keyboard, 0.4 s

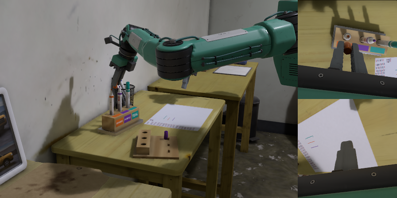R 187 448 1799, -25 90 -35, 53 43 73, 0. L -124 339 1410, -34 91 21, 53 0 85, 14. Camera 550, 1 28 96, 100 -2 0

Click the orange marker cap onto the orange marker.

L> a7 f1 w5 x14
